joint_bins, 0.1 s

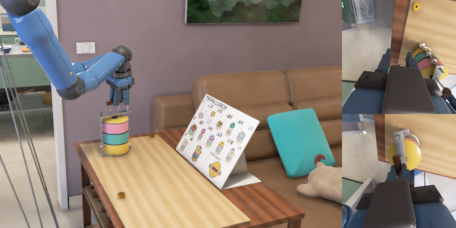R joints -38 26 85 13 -106 23, 461 138 1050, -7 21 -98, 32 -92 -22, 17. L joints 10 21 84 0 -105 -11, 557 299 1003, 0 0 -100, -2 -100 0, 43. Torso joints 838. Base. Camera 3 -1484 1539, 39 87 -31, 91 -40 3

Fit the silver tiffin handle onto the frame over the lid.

128 128 128 128 128 128 96 128 128 128 128 128 128 117 128 128 128 128
